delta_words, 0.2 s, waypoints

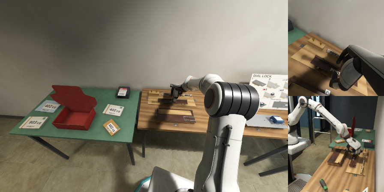R 251 682 673, -18 98 -7, 8 9 99, 21, tips 23 37 155, 24 97 157, 9 62 105, -14 57 94, -31 55 84. Base. Camera 741, 0 69 72, 100 0 0

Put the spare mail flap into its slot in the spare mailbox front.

R right 13 down 13 away 16 tipaway 1 open 1t500500500i500500500m500500500r500500500l500500500
